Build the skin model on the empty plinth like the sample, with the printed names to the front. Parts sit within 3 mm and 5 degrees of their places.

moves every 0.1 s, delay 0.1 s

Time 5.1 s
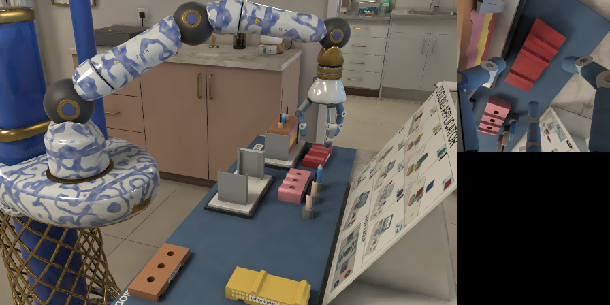C524 R560593494498600500590502456078t500453646i541523647m459524647e480523498

R499510500
R500503500
hold
hold
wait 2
R503501498
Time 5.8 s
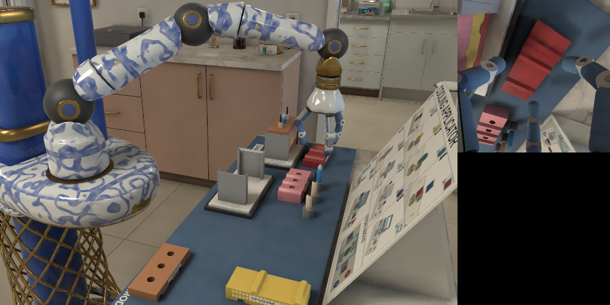C524 R560597495499600500590501456078t500453646i541523647m459524647e480524498

R506503497500501499500
R505507498
R501509500
R500511500
R500511500t500503500i497499500m502499500
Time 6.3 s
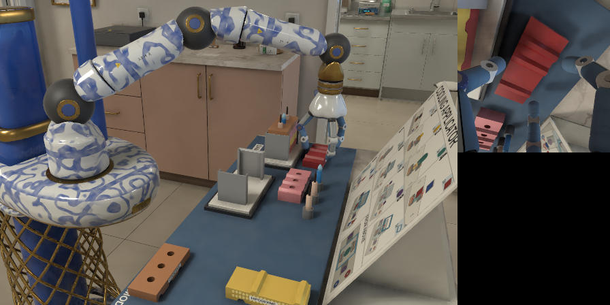C524 R561600494499600500589500455078t500453646i541523647m459524647e481526498

R500509500t500505500i496498500m507496500
R500506500i496498500m509495500
R500504500t500499500i496497500m504497500
Rt500498500i496497500m504498500
R499500501i496497500m499500500
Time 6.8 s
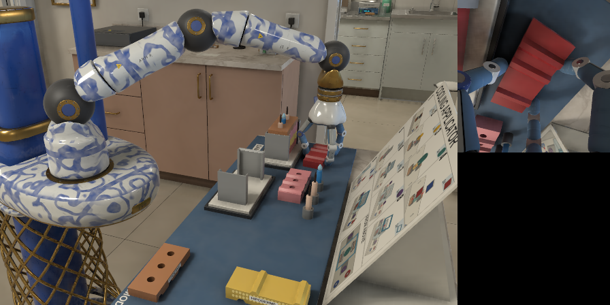C524 R562604494499600500589500455069t500456646i537521647m465520647e482527498

R498499501t500502500i498499500m503498500
Rt500509499i492495498m509494498
Rt500514498i486492496m516491495
Rt500515497i484490495m517490494
Rt500517496i486490495m514489495
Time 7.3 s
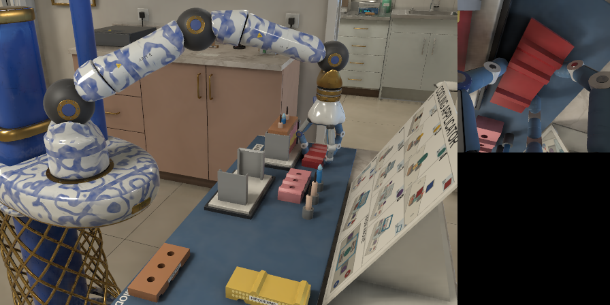C524 R561604494499600500589500455057t500457647i529518645m473518645e482526498

R500498500t500518496i491490497m509489497
R500492500t500517496i494491497m506488497
R500483500t500516497i496490498m505488498
R500471500t500515497i497490498m503488497
R499461500500501500500t500514497i499491499m502489498
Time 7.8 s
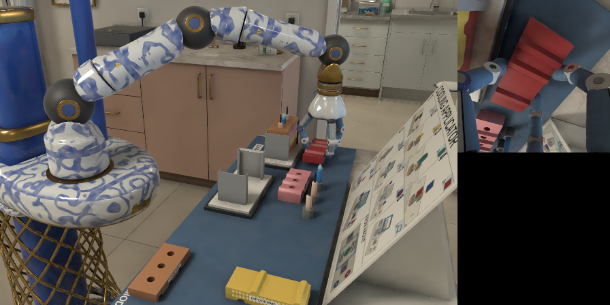C524 R561599494499600500589500455053t500457647i525517645m476518645e481525498

R496455497500506500500i500491499m501489498
R492458493500513500500t500514497
R485467487500524501500i500492499m500489498
R478479483500534501500t500515497i500491499m501489498
R475488481500539501500
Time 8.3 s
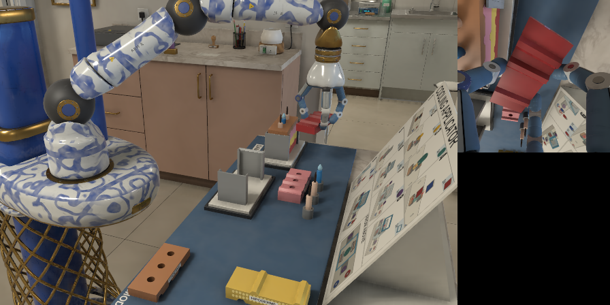C524 R556579490499600500574500433054t500456647i526517645m475517645e477517496

R475493480499540501500t500517496i499490498m502488497e479478507
R475497480499539501500e481482508
R475499481500539500500t500516497i500490498m501488498
R475499480500539500500
R475499480499539501500t500518496i499489498m502488498
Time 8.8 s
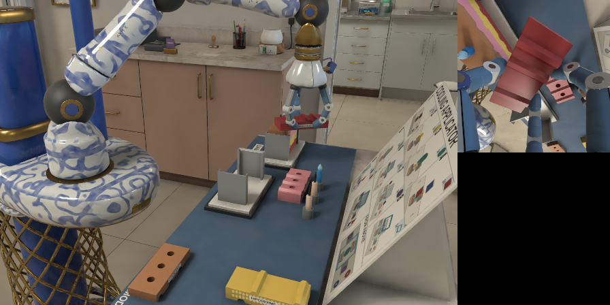C524 R542577480500600500508500400054t500456647i526516645m475516645e465505499

R475499480499539501500
R475499481500539501500
R475499480500539501500
R475499480499539501500e487492505
R476499481499539500500e488494506
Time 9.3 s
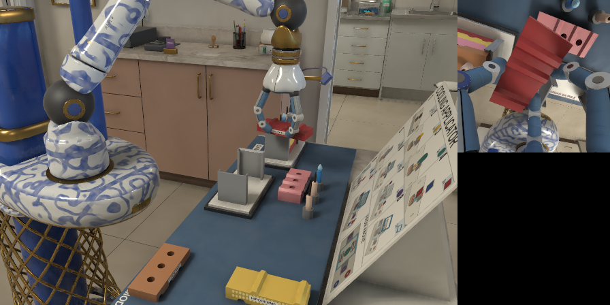C524 R528577469499600500438500421054t500456647i526516645m475516645e456498500

R476499481500539500500e488494505
R475500480500539501500
R475501480500538501500t500517496i500490498
R475501480499538501500
R476502481499538501500
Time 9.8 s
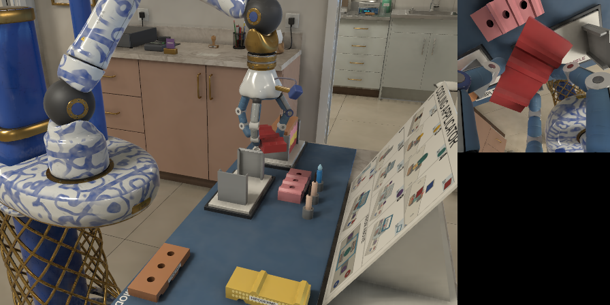C524 R514577459500600500401500483054t500456647i526516645m475516645e450494503

R479503483499534500500
R482504485500528500500t500519496i499489498m502487497
R487505490500520500500
R492506494499512501500
R497503498499505501500
